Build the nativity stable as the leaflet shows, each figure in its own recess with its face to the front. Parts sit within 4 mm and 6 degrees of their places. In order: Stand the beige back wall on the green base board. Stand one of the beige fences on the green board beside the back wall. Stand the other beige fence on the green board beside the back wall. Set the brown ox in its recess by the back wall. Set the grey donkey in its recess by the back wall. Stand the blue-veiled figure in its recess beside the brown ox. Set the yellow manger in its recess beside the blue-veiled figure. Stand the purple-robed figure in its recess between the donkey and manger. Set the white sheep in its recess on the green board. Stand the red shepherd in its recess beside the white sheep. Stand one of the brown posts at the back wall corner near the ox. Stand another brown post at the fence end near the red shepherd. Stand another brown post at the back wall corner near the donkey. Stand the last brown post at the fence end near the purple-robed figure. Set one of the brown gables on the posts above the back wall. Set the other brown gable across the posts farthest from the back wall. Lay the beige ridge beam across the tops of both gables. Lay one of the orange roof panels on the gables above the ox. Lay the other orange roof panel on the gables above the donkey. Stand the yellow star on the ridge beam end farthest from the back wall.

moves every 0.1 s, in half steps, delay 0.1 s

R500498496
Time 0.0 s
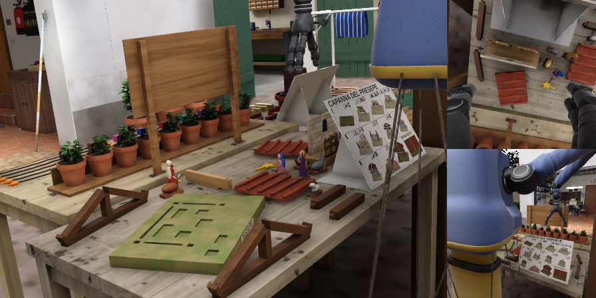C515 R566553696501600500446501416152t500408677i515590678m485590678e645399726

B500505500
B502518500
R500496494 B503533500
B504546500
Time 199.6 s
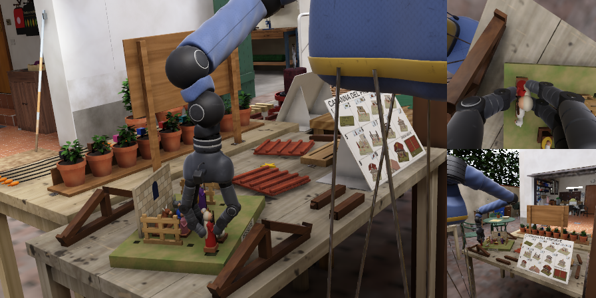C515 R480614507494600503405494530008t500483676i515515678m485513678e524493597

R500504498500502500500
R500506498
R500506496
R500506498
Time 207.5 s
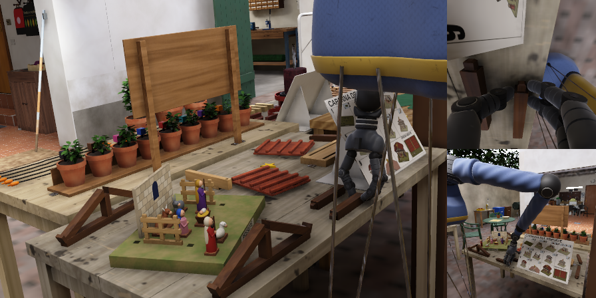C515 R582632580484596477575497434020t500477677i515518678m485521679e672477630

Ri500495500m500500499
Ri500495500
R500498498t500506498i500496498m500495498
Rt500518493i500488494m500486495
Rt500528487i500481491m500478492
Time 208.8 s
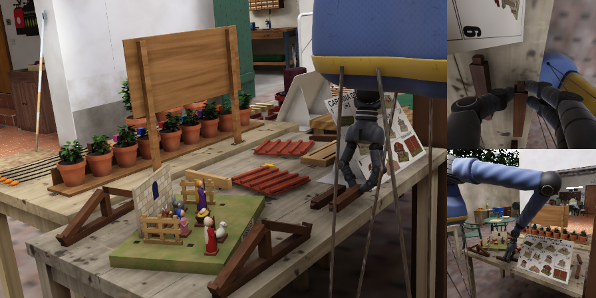C515 R582625580484596477575497434015t500478676i515514677m485519678e675474629

Rt500526488i500480491m500479491
R498494496498500500500t500529486i500478490m500476490
R488478493496508498500
R471460488492516499500
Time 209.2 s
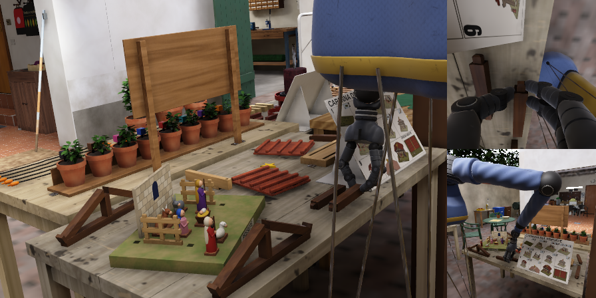C515 R582625580484596477575496434015t500478676i515513677m485519677e675474629

R451446481484528497500
R432440476478536493500e471486516
R420440473475542490500
R414440473473544490500
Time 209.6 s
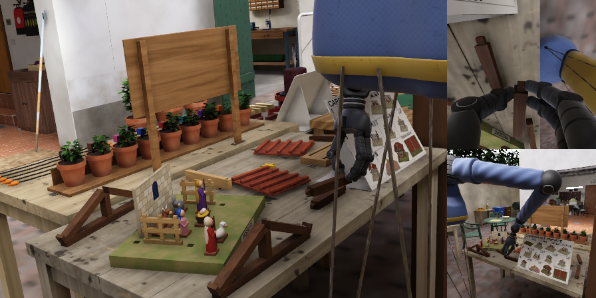C515 R568612576482593468555483418015t500478676i515513677m485518677e669471632

R412440470471544488500
R412442470471542488500
R412444470473542486500e445498518
R410446470473540484500
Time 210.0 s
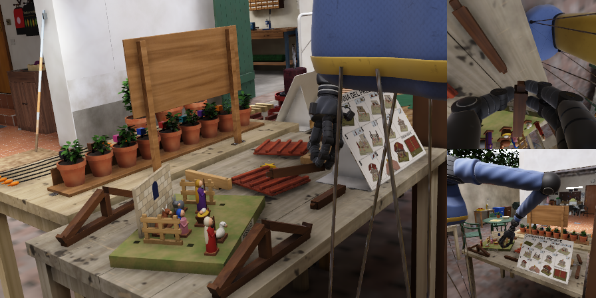C515 R550601570479588457524462411015t500478676i515513677m485518677e658472636

R406444468471540484500
R408448466471540484500
R406448466471538482500e443508512
R406448468471536482500e437508510
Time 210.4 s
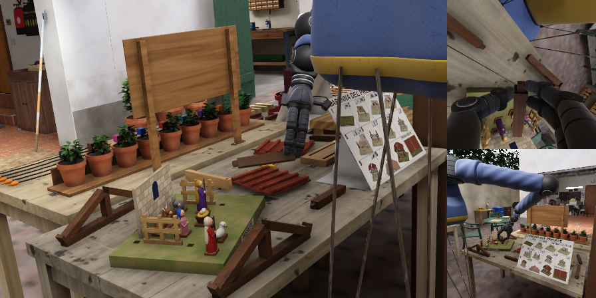C515 R533591564476582448496445416015t500478676i515513677m485518677e648473638

R404448468471536480500e438510508
R404448466471536478500
R404450466473534478500
R404450466473532478500
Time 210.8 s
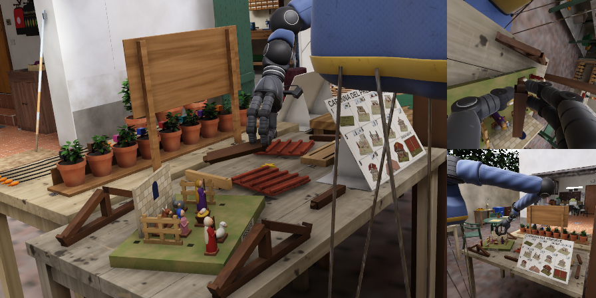C515 R512580557474574438466433434015t500478676i515513677m485518677e633475640

R404450466470532476500e436518500
R404450466470530476500
R404448466470530474500
R404448466470530474500
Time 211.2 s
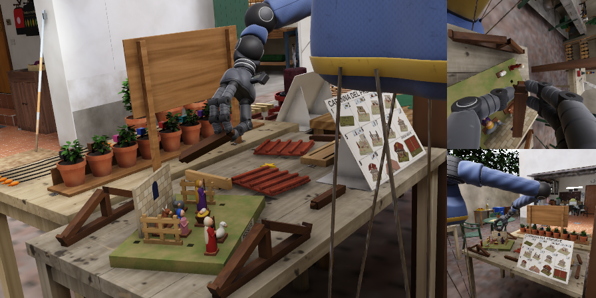C515 R492570551472566430441431459015t500478676i515513677m485518677e618479640

R408450466468528472500e437526490
R408450466468526470500
R408450468470526470500
R408452468470526470500
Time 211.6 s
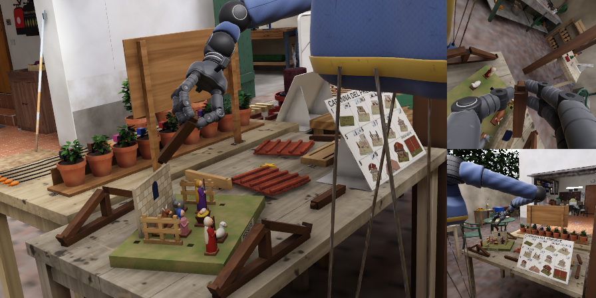C515 R471560544471556422421440487015t500478676i515513677m485518677e603484638

R410456466468526468500
R410460468466524466500e432542474
R410468468466522464500e432542470
R410478470466522464500e432546466
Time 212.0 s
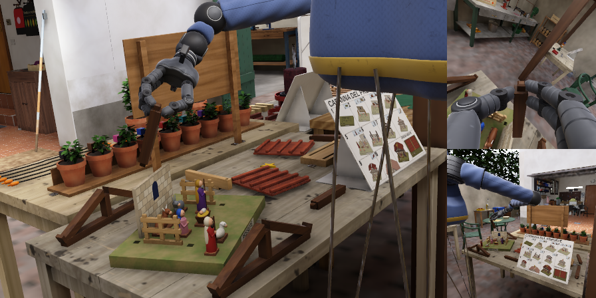C515 R452551538469544416408463514015t500478676i515513677m485518677e589492634

R420502469468518464500e437556460
R432526474472516468500e447558459
R449560479478512475500
R465592486487508485500
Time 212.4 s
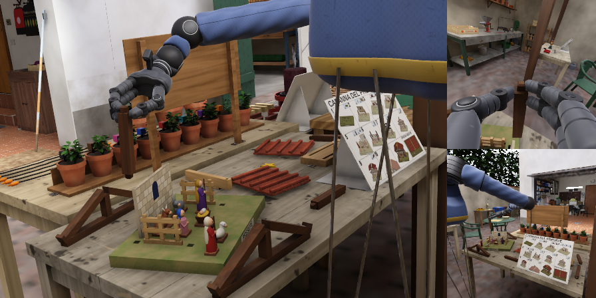C515 R436553532469533411405492530015t500478676i515513677m485518677e575502626

R481612491493506490500t500528487m500476489
R492612495498504496500t500525488i500481491m500478490e480546467
R498600496t500528487i500479490m500476489e484534473
R502582496e485526479
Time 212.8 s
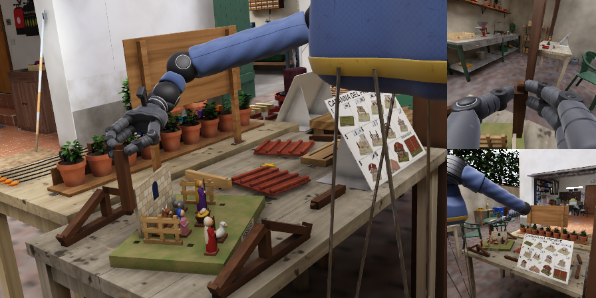C515 R432575531469530410406500533015t500478676i515513677m485518677e568514618

R500560498e489518485
R500540496
R500520496t500525489i500481492m500478491
Rt500520492i500485494m500482493
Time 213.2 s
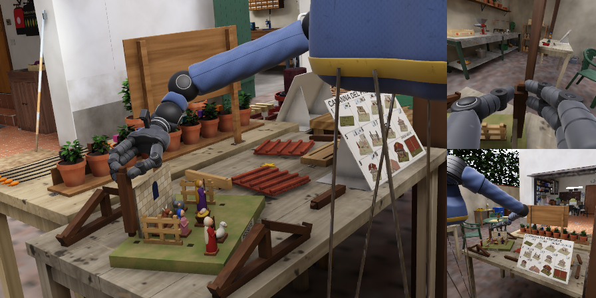C515 R432587531468530410406499533015t500478676i515513677m485518677e566518614

hold
R502498498
Rt500520492
hold
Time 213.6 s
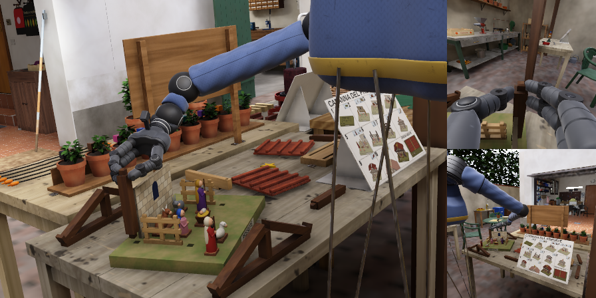C515 R432588531468530410406499533015t500478676i515514677m485518677e566518614

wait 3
R504500498
R506502498498500500500
R506504498
R504504498498498500500
R504502500
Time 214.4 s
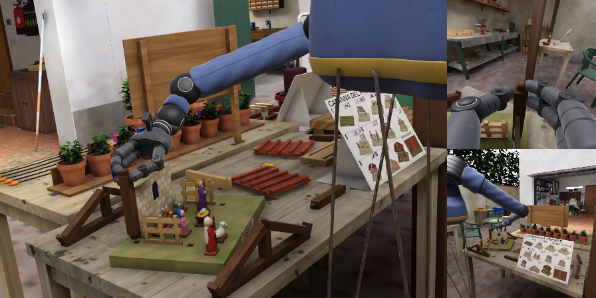C515 R433589531468530410406500533015t500478676i515514677m485518677e567519614

R506502500
R504504498
R502506496
R500506496
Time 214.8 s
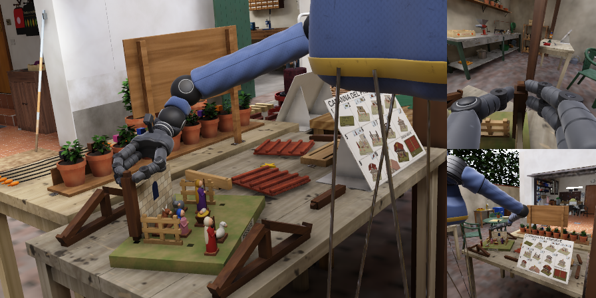C515 R434590531469529410406500533015t500478676i515514677m485518677e567519614

R500506498
R500506498
R500506498
R500508498
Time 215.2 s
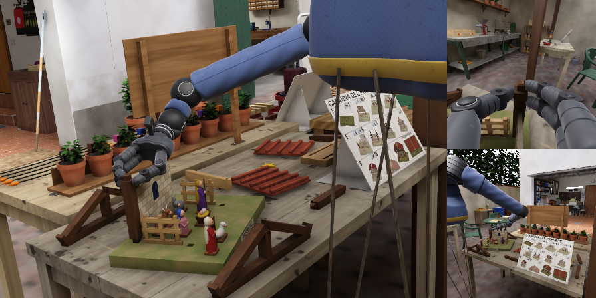C515 R434592531469529410405500533015t500478676i515514677m485518677e566520613

R500508498
R500508496
R500508496
hold
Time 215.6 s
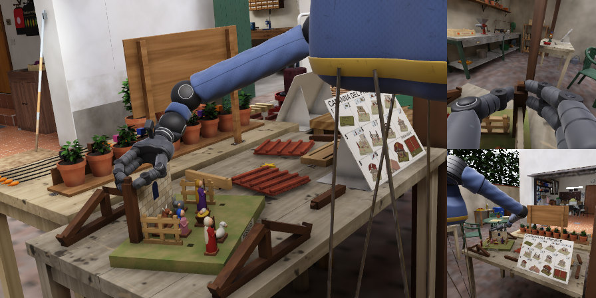C515 R434594531469529410405500533015t500478676i515514677m485518677e566521612

hold
Rt500516494i500488495m500485494
Rt500506498i500496498m500495498
Rt500499500i500501500m500501500
Rt500498500i500502500m500502500
Rt500497500i500503500m500503500
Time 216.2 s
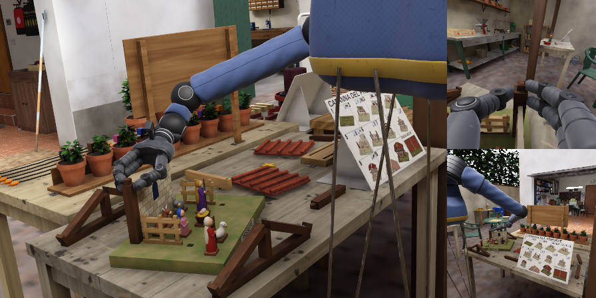C515 R434594531469529410405500533019t500476676i515515678m485520678e566521612

Rt500496500i500504500m500504500
Rt500492500i500514500m500508500
Rt500494500i500512500
Rt500498500
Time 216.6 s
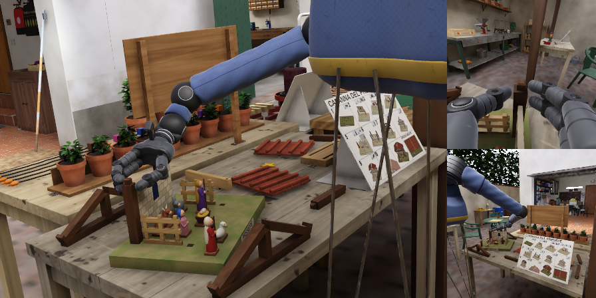C515 R434594531469529410405500533033t500470676i515524678m485526678e566521612

hold
R502496500
R509480511502498502500
R517462523506496506500
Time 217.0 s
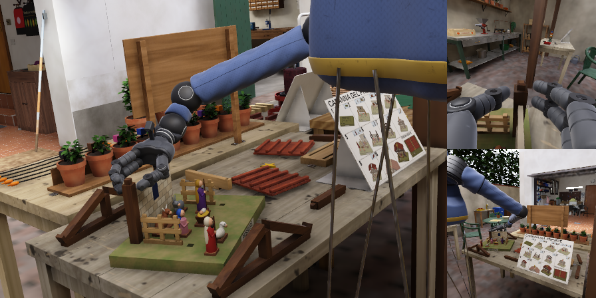C515 R434594532469529410405500533037t500469676i515529678m485529678e566521612

R534456530519492517500
R552462527530484526500e533428552
R566472526538478532500e532414556
R572482524542474531500e529412552
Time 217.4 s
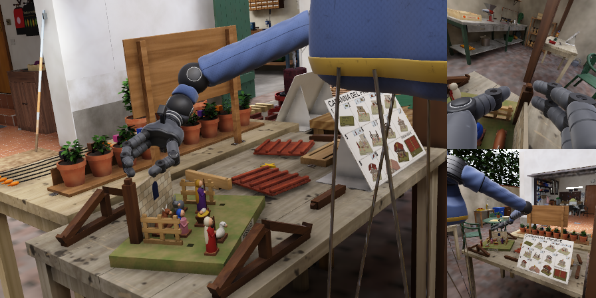C515 R445586539472541413405478521037t500469676i515529678m485529678e574507623

R573494521542472531500e527418544
R575500521542468531500
R578506523540464530500
R578512525540464528500
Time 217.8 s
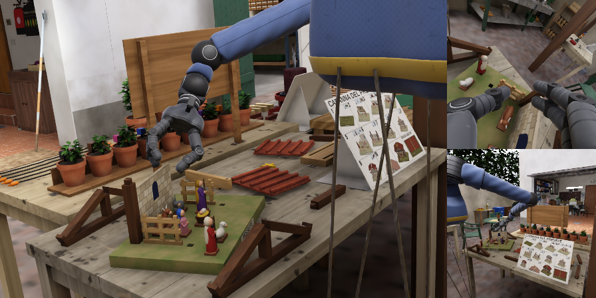C515 R461587545477560423412454490037t500469676i515529678m485529678e581491632

R580514525540462526500
R582516525538460524500e513430521
R584516523537458522500e507432518
R584518525537456520500e511436515
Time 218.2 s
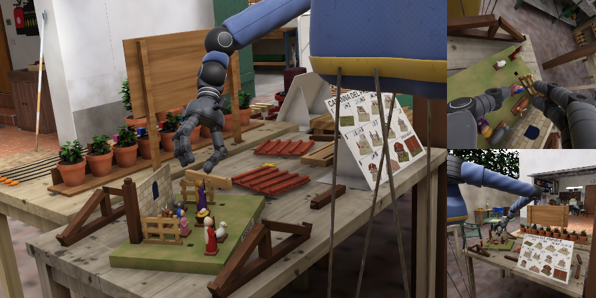C515 R479591551484576436430446453037t500469676i515529678m485529678e586477637

R584516525535454518500e513442513
R584516525533454516500e507450510
R586518525533452514500e504450508
R584520525531452512500e502454506
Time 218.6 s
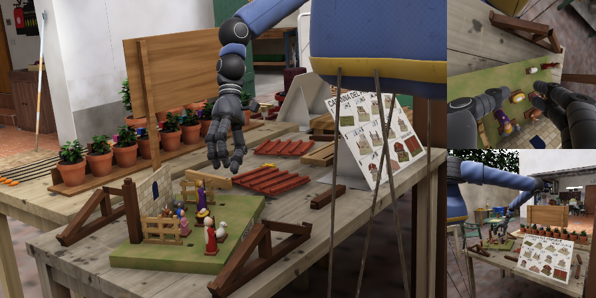C515 R495595556491586450454452425037t500469676i515529678m485529678e589468639

R584520525531450510500
R586520525530448506500
R584522523530448504500
R581524521530448502500e504500502
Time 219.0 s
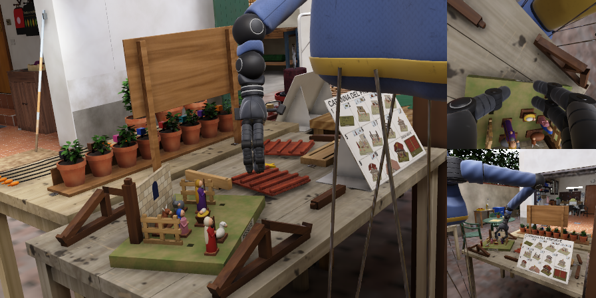C515 R513600563499595468489468406037t500469676i515529678m485529678e590459640

R579524521528446500500e504514500
R579528521526446496500e500524498
R575530521526446494500e494528496
R573534517526446492500e488534495
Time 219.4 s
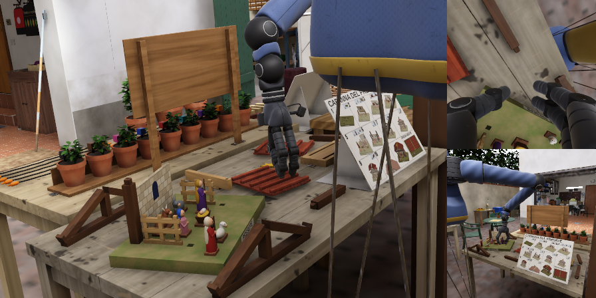C515 R530606569507599487527486405037t500469676i515529678m485529678e591461640

R569538518523446490500e490546493
R567542516521448489500e483550489
R559542514519454487500
R547540511515464487500
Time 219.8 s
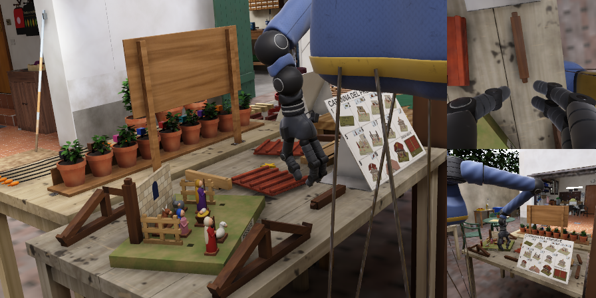C515 R545614574514599507561496421037t500469676i515529678m485529678e589469639

R532540506511474491500
R520538501508484494500
R510522499
R502506498
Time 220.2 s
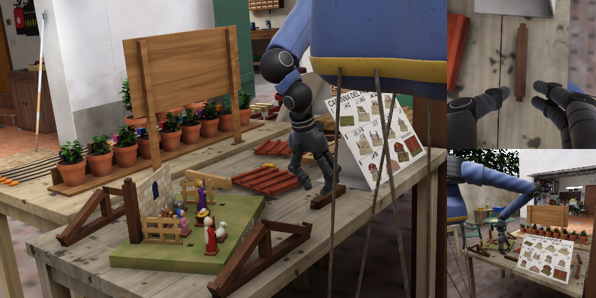C515 R551622576518597516574497433037t500469676i515529678m485529678e583475637

hold
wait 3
R498496496
hold
hold
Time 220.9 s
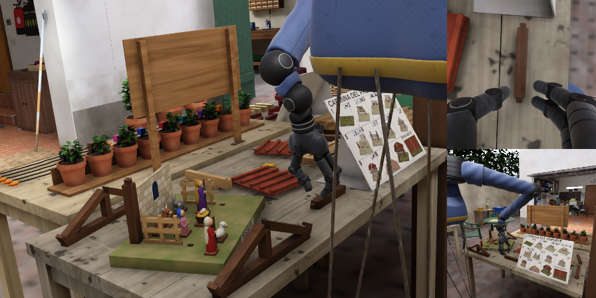C515 R551622576519597516574497432037t500469676i515529678m485529678e582476636

R500498498
hold
R500502498
R500520500
R500538500e520542495
R500542500e532556494
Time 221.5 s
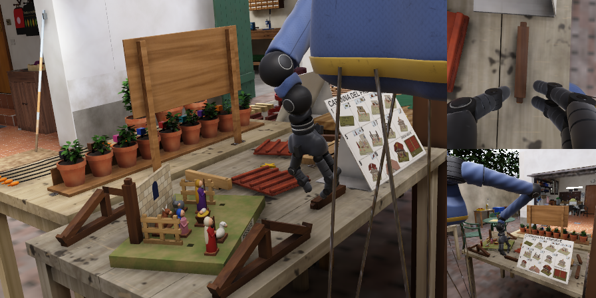C515 R551624576519597516574497432037t500469676i515529678m485529678e582477636

R502534498e530546496
R500518498e516524497
Re508506499
hold
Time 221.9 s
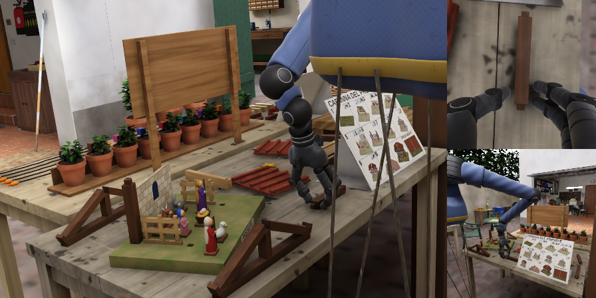C515 R551631577519597516574497432037t500469676i515529678m485529678e586486635

hold
R502498496t500503500i500497500m500497500
Rt500504500i500496500m500496500
Rt500504500m500496500
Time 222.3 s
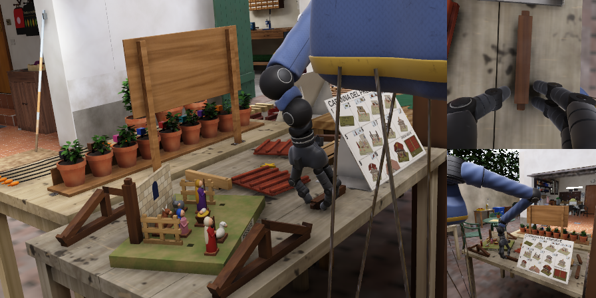C515 R551631576519597516574497432034t500471676i515528678m485528678e586486635

Rt500504500i500496500m500496500
Rt500504500i500496500m500496500
Rt500504500i500496500m500496500
Rt500504500i500496500m500496500
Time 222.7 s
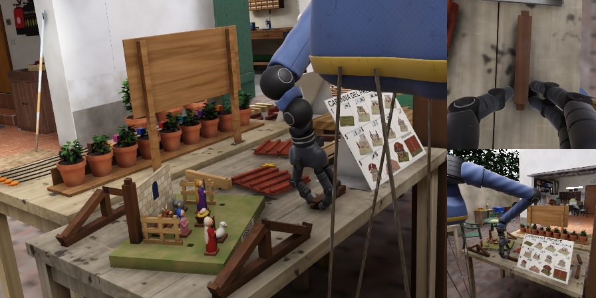C515 R551631576519597516574497432026t500475676i515524678m485523678e586486635

Rt500504500i500496500m500496500
Rt500499500i500496500m500501500
Rt500510496i500493497m500492497
Rt500522491i500485494m500483494
Rt500531485i500478491m500477491
R500496498i500478491
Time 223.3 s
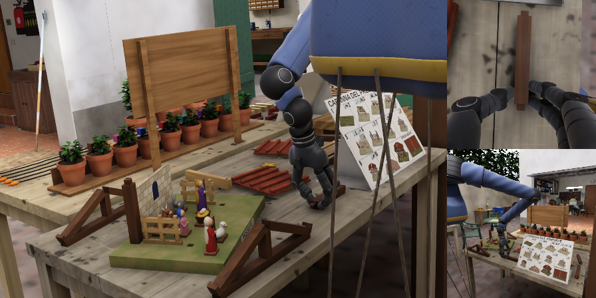C515 R551631576519597516574497432018t500479676i515520677m485520677e586486635

R500486498i500477491m500476491
R500476498
R500468496
R500468498
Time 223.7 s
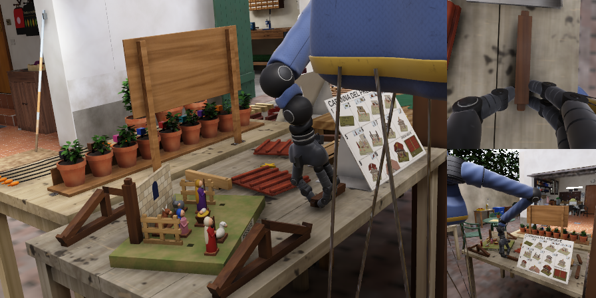C515 R551629576518597516574497432017t500480676i515520677m485520678e586485635

R500478498
R500490498
hold
hold
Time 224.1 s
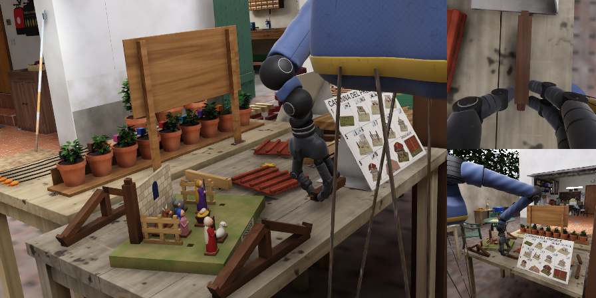C515 R551625576518597516574497432017t500480676i515520677m485520678e587482636

R485478489496498500500
R467458478490496501500
R446442465482496503500
R431440454474494506500
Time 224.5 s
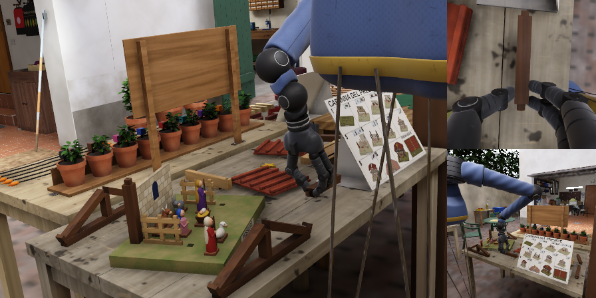C515 R547620574518598512575494434017t500480676i515520678m485520678e586480636

R421434451467492510500e527462514
R421432451459490513500e539466514
R425432455455488515500
R429434456451488517500
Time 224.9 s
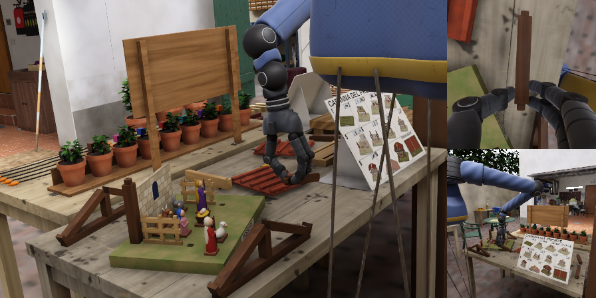C515 R531607563511599488579484441017t500480676i515520678m485520678e589472638

R429440456451488519500
R425444455453490521500
R419448451453492521500e530516502
R416450447455492523500e518522499
